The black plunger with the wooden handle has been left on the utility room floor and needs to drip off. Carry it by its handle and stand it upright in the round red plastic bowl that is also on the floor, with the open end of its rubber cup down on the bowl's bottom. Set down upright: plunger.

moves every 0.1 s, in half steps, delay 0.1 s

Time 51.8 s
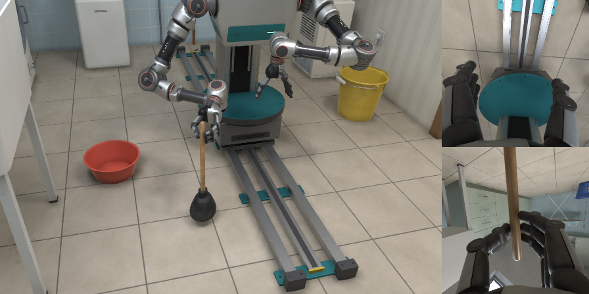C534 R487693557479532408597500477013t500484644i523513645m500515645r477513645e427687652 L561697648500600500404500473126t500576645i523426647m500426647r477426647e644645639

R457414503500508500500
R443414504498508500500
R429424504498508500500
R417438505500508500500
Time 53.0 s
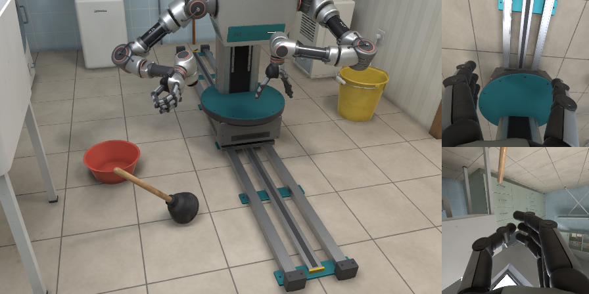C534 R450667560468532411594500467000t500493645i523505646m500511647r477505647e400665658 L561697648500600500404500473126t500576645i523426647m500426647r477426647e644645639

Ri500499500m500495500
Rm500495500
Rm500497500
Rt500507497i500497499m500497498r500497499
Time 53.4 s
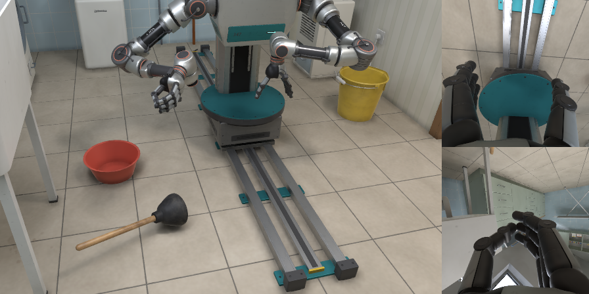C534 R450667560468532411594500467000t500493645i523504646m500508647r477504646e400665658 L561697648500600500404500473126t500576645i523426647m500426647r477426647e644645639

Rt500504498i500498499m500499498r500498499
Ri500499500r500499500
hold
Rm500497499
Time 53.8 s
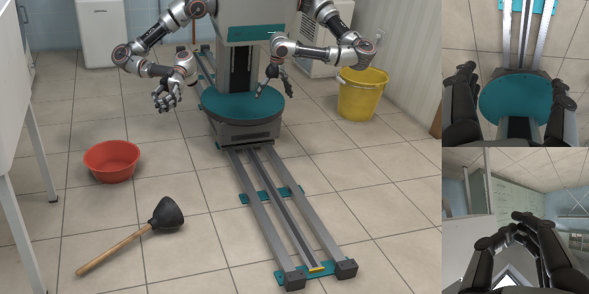C534 R450667560468532411594500467000t500495644i523503646m500510647r477503646e400665658 L561697648500600500404500473126t500576645i523426647m500426647r477426647e644645639

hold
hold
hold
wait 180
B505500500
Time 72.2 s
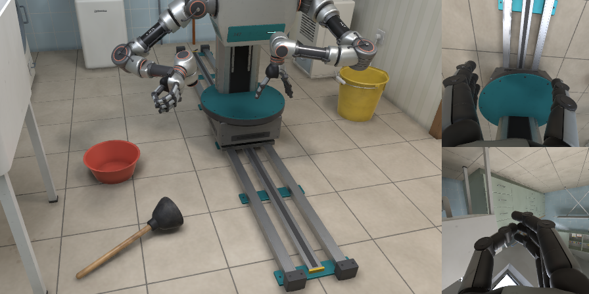C534 R450667560468532411594500467000t500495644i523503646m500510647r477503646e400665658 L561697648500600500404500473126t500576645i523426647m500426647r477426647e644645639

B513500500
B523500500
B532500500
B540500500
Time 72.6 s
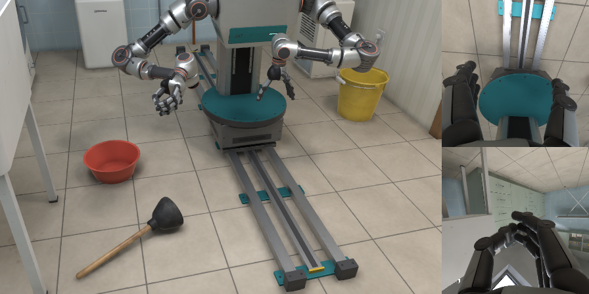C534 R452667553468532411594500467000t500495644i523503646m500510647r477503646e402665653 L563697641500600500404500473126t500576645i523426647m500426647r477426647e645645634

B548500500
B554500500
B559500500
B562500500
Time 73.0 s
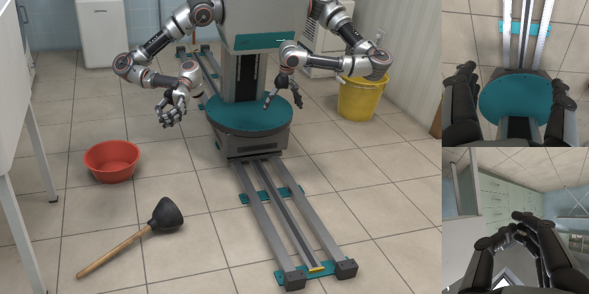C534 R459667528468532411594500467000t500495644i523503646m500510647r477503646e409665626 L570697616500600500404500473126t500576645i523426647m500426647r477426647e652645607

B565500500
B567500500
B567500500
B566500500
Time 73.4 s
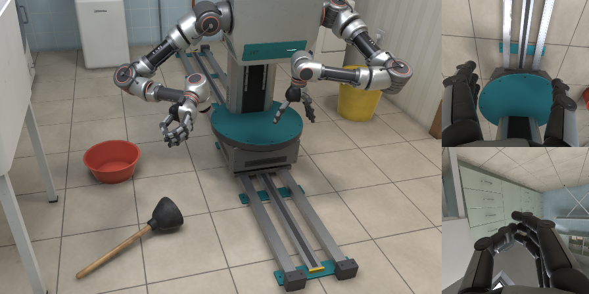C534 R466667503468532411594500467000t500495644i523503646m500510647r477503646e415665605 L577697591500600500404500473126t500576645i523426647m500426647r477426647e659645586

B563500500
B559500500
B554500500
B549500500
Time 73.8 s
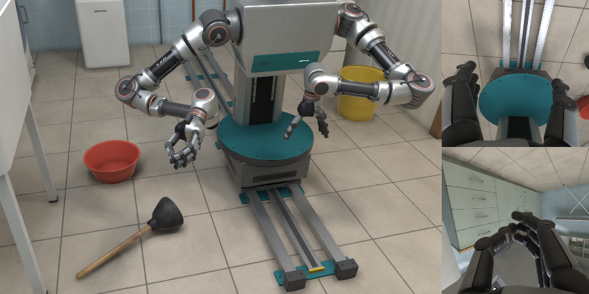C534 R474667476468532411594500467000t500495644i523503646m500510647r477503646e423665578 L585697565500600500404500473126t500576645i523426647m500426647r477426647e666645559

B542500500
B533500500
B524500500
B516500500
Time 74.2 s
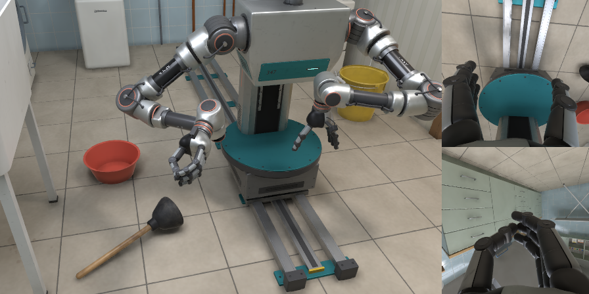C534 R478667460468532411594500467000t500495644i523503646m500510647r477503646e428665559 L590697548500600500404500473126t500576645i523426647m500426647r477426647e671645540

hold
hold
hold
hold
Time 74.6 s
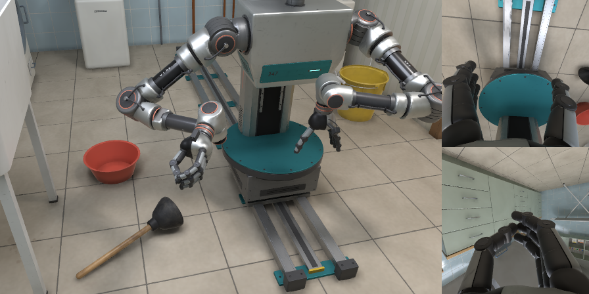C534 R479667457468532411594500467000t500495644i523503646m500510647r477503646e429665556 L590697546500600500404500473126t500576645i523426647m500426647r477426647e673645537

hold
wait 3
R498502500502500500500
R489512507507502496500t500498500i500504500m500501500r500504500
R479526516514504490500t500484502i500517502m500513501r500517502
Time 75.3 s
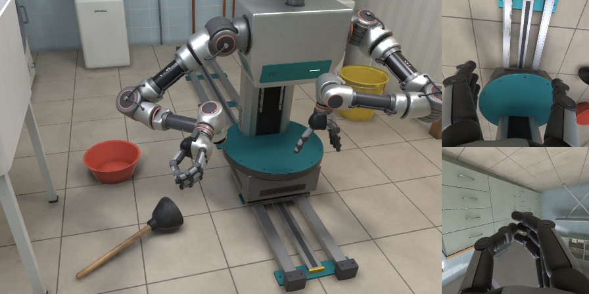C534 R479668457468533411594500466000t500495644i523503646m500510647r477503646e429664556 L590697546500600500404500473126t500576645i523426647m500426647r477426647e673645536

R467540523521506484500t500474501i500527501m500520500r500527501
R458552529527508483500t500472501i500530500m500524500r500530500
R449562536530508482500t500476499m500519499
R442572540530510480500i500512499r500512499
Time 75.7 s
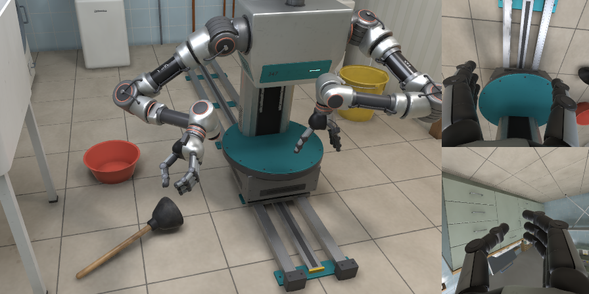C534 R472676462469549418593496463034t500475646i523526648m500527647r477526648e425661562 L590697546500600500404500473126t500576645i523426647m500426647r477426647e673645536

R440576540528510480500
R438576541528508482500
R439574543530508482500i500501500
R439576543530510482500
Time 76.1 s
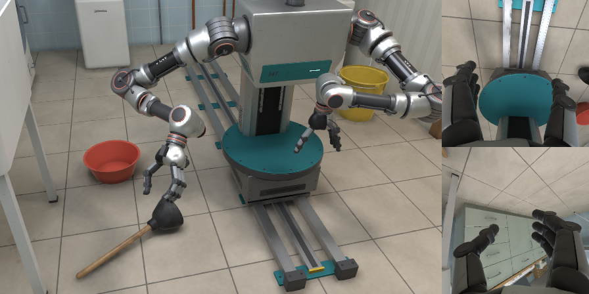C534 R459693471473570433589492455060t500461645i523537647m500538646r477537647e421656576 L590697546500600500404500473126t500576645i523426647m500426647r477426647e673645536

R438576541530508482500
R438576541528508482500
R440576540528510482500
R440578540530508482500
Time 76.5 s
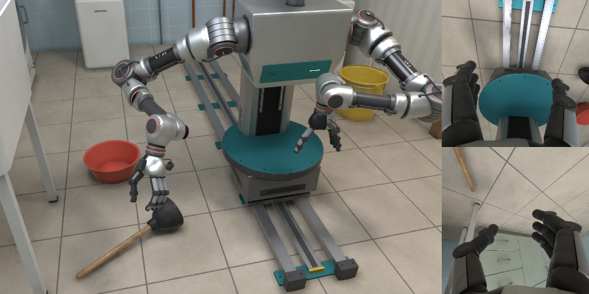C534 R444713482482588455584490447061t500460645i523538647m500538646r477538647e420652586 L590697546500600500404500473126t500576645i523426647m500426647r477426647e673645536

R442580538530508482500
R444580537528508482500
R445582535528508480500
R445584535530508480500
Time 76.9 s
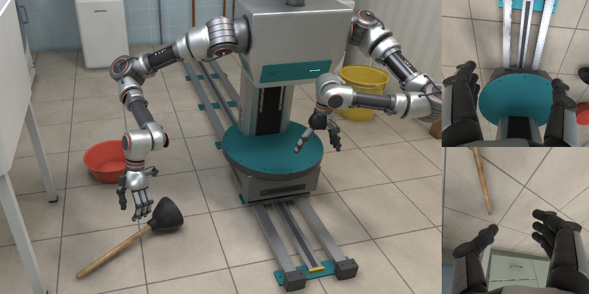C534 R432729490492596474580491440061t500460645i523538647m500538646r477538647e418650585 L590697546500600500404500473126t500576645i523426647m500426647r477426647e673645536

R449588534530508482500
R452588531528508482500
R454584528528510482500
R459580525528510482500
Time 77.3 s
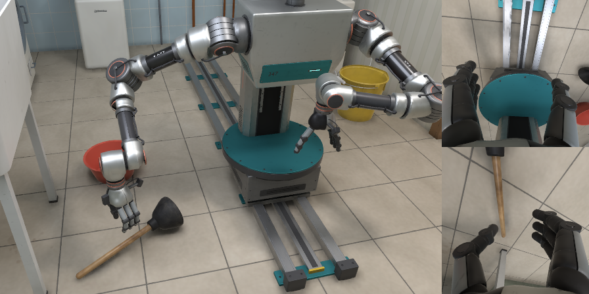C534 R420752499507600499574494433061t500460645i523538647m500538646r477538647e418651572 L590697546500600500404500473126t500576645i523426647m500426647r477426647e673645536

R468566519528508482500
R476552512525506485500
R484538508520506489500
R491524504516504492500
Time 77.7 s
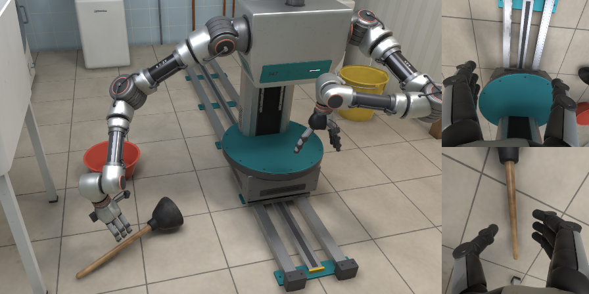C534 R414765503521596517569498428061t500460645i523538647m500538646r477538647e426661558 L590697546500600500404500473126t500576645i523426647m500426647r477426647e673645536

R497512503
hold
hold
hold
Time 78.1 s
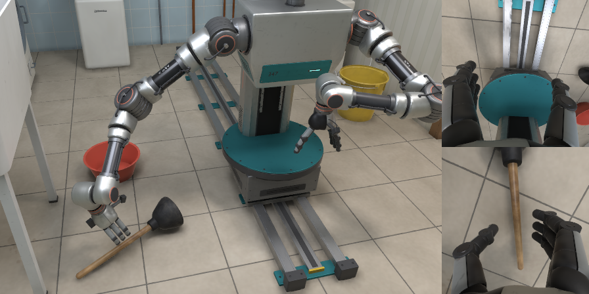C534 R413768504524595522568500427061t500460645i523538647m500538646r477538647e428664555 L590697546500600500404500473126t500576645i523426647m500426647r477426647e673645536

hold
hold
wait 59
R505518503t500504500i500496500m500496500r500496500
R511538510502500500500t500505500i500495500m500495500r500495500
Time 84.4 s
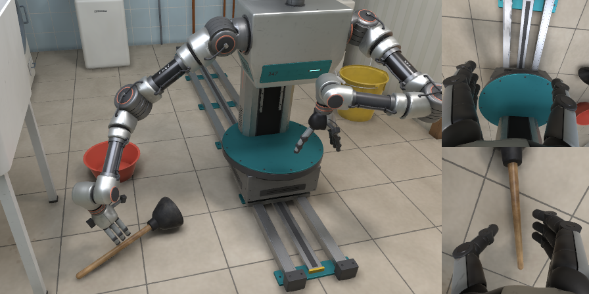C534 R413768504524595522568500427061t500460645i523537647m500538646r477538647e429665555 L590697546500600500404500473126t500576645i523426647m500426647r477426647e673645536

R514554513t500505500i500495500r500495500
R514560515t500505500i500495500m500495500r500495500
R514556513t500505500i500495500m500495500r500495500
R511544510t500505500i500495500m500495500r500495500
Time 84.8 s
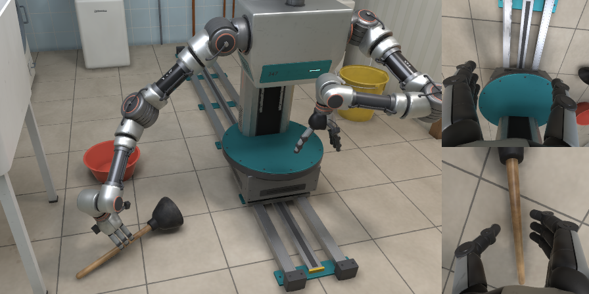C534 R416778507524594523568500427051t500465645i523533647m500533646r477533647e435671552 L590697546500600500404500473126t500576645i523426647m500426647r477426647e673645536

R508530506t500505500i500495500m500495500r500495500
R505518505t500505500i500495500m500495500r500495500
R500508502t500505500i500495500m500495500r500495500
R500504500500500500500t500505500i500495500m500495500r500495500
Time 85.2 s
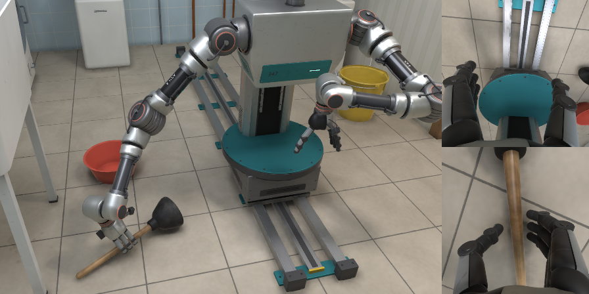C534 R418786508524594523568500427039t500471645i523526647m500527646r477526647e441675548 L590697546500600500404500473126t500576645i523426647m500426647r477426647e673645536

Rt500505500i500495500m500495500r500495500
R500500500t500505500i500495500m500495500r500495500
Rt500505500i500495500m500495500r500495500
Rt500505500i500498500m500495500r500495500
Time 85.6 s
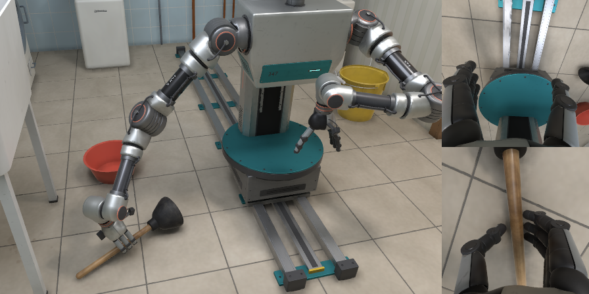C534 R418786508524594523568500427028t500476645i523521647m500521646r477521647e441675548 L590697546500600500404500473126t500576645i523426647m500426647r477426647e673645536

Rt500505500i500501500m500495500r500495500
Rt500505500i500501500m500495500r500494500
Rt500501500i500499500m500500499r500499500
Rt500510496i500493498m500495498r500494498
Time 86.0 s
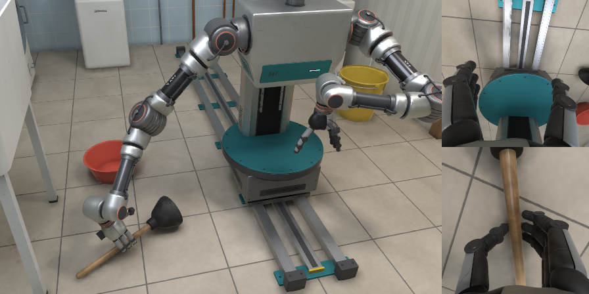C534 R417786508524594523568500427020t500480645i523520647m500518647r477517647e441675548 L590697546500600500404500473126t500576645i523426647m500426647r477426647e673645536

Rt500520491i500488496m500490496r500489495
Rt500527486i500485494m500485494r500484493
Rt500525487i500487495
Rt500525488i500486495m500485495
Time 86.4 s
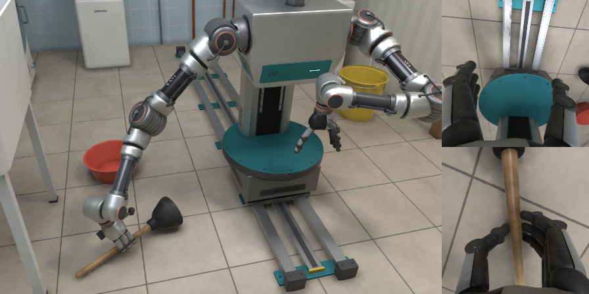C534 R417786509524594523568500427016t500483644i523516646m500517646r477516646e441675548 L590697546500600500404500473126t500576645i523426647m500426647r477426647e673645536

Rt500524488r500485494
hold
Ri500486495
hold
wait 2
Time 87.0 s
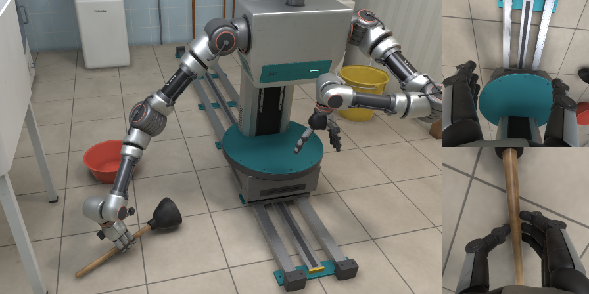C534 R417786509524594523568500427013t500485643i523515646m500515646r477514646e441675548 L590697546500600500404500473126t500576645i523426647m500426647r477426647e673645536

hold
R498498500
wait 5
Rt500521490
R498496500498500500500
R498488500497500503500
R500476500494500508500
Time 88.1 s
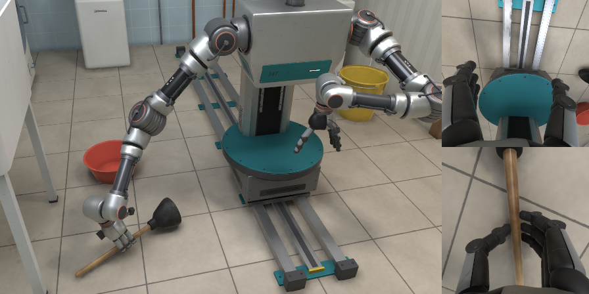C534 R417786509524595522568500427013t500485643i523515646m500515646r477514646e439674551 L590697545500600500404500473126t500576645i523426647m500426647r477426647e673645536

R500466502490500511500
R503458505487500514500
R504450507484500517500
R506446509480500520500
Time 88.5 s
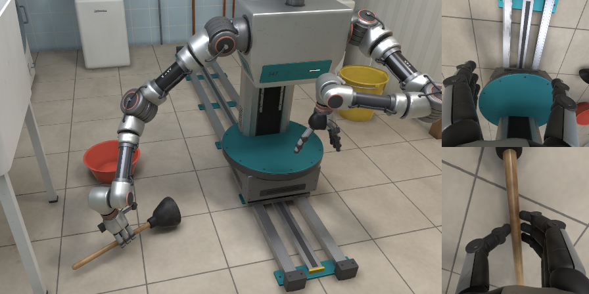C534 R417779509515598516568501427013t500485643i523515646m500515646r477514646e430668563 L590697546500600500404500473126t500576645i523426647m500426647r477426647e673645536

R511442510478500520500m500486495
R514440513477500522500
R514440515477500522500e484466574
R513444517479500522500
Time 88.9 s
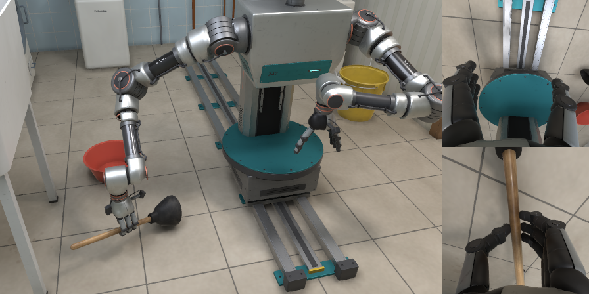C534 R420765511496600497568501427013t500485643i523515646m500515646r477514646e420654583 L590697546500600500404500473126t500576645i523426647m500426647r477426647e673645536

R511450518477500522500
R511452518477500524500
R509454520477500524500
R507458521477500524500
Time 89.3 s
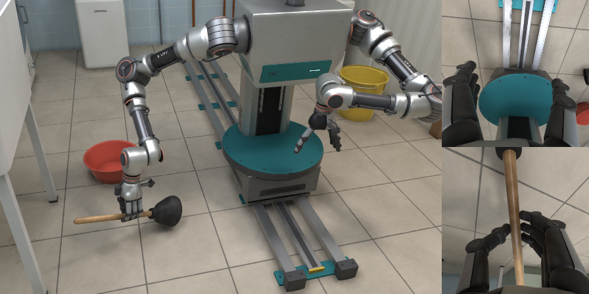C534 R422755514481597482568500427013t500485643i523515646m500515646r477514646e422653596 L590697546500600500404500473126t500576645i523426647m500426647r477426647e673645536

R507462519477500524500
R504466517477500524500
R502468516477500524500
R498472517477500524500
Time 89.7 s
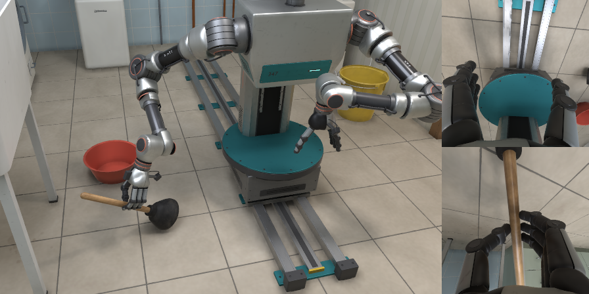C534 R423745518461585464568500427013t500485643i523515646m500515646r477514646e434659616 L590697546500600500404500473126t500576645i523426647m500426647r477426647e673645536

R495476514476500527500
R495476512476500527500
R492472510477500524500m500486494
R489466507477500524500
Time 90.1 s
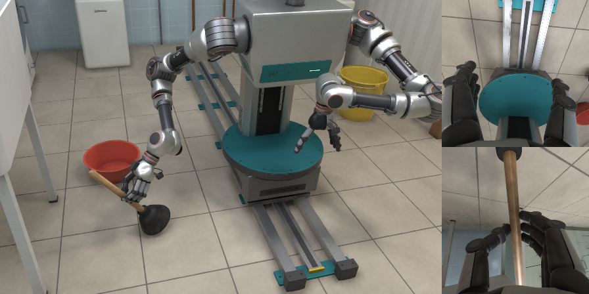C534 R421738521446568450568500426013t500485643i523514646m500515646r477514645e448665627 L590697546500600500404500473126t500576645i523426647m500426647r477426647e673645536

R485462506477500524500
R485458504477500524500
R482456503475500525500e545512521
R482454501477498524500
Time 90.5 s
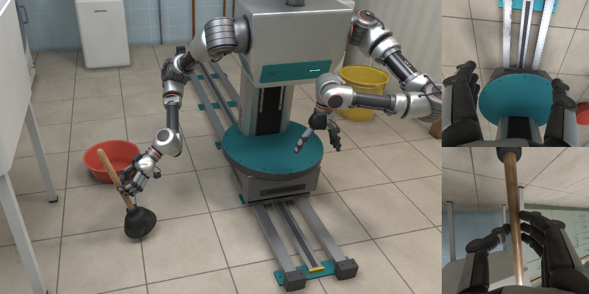C534 R418729522435547440567500426013t500485643i523514646m500515646r477514645e460669633 L590697546500600500404500473126t500576645i523426647m500426647r477426647e673645536

R482454501478498526500
R481450499479500524500
R481446497484500517500
R481446497488500511500
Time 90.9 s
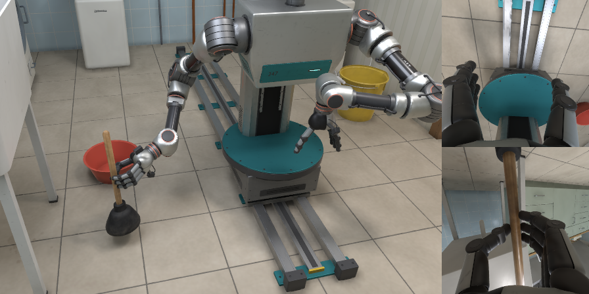C534 R413718521429525434568500427013t500485643i523514646m500515646r477514646e464669635 L590697546500600500404500473126t500576645i523426647m500426647r477426647e673645536

R481448497
R485454498
R489464497e485484506
R493476498i500488495m500485493r500487495
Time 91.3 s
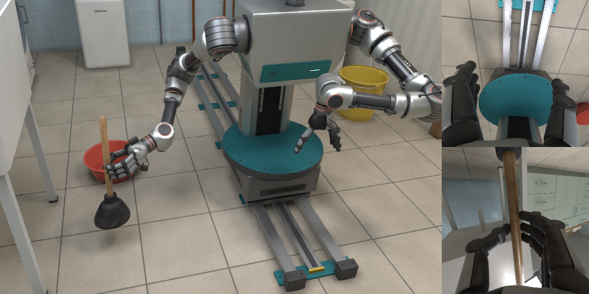C534 R410708521428520433568500427013t500485643i523514645m500515646r477514646e461666637 L590697546500600500404500473126t500576645i523426647m500426647r477426647e673645536

R498488499
hold
R500498500
hold
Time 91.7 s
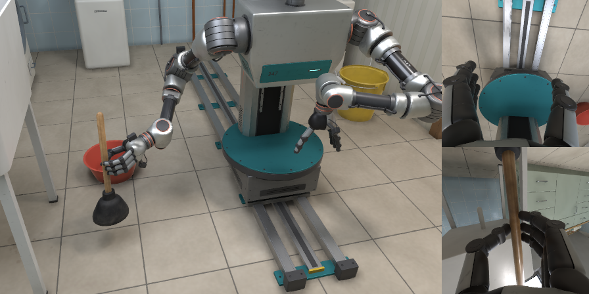C534 R409706520428520433568500427013t500484643i523514645m500514646r477514646e460666637 L590697545500600500404500473126t500576645i523426647m500426647r477426647e673645536

hold
hold
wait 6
B499500500
B495500500
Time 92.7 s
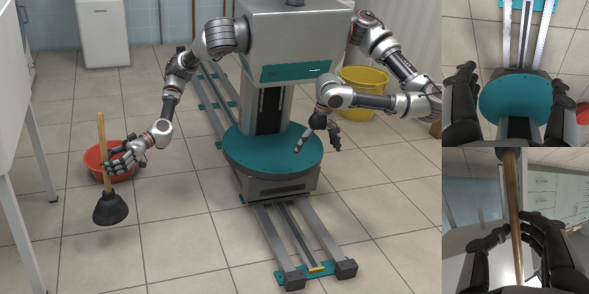C534 R409706520428520434568500427013t500484643i523514645m500514646r477514646e460666637 L590697546500600500404500473126t500576645i523426647m500426647r477426647e673645536

B488500500
Rt500520491 B479500500
B470500499
B462500499
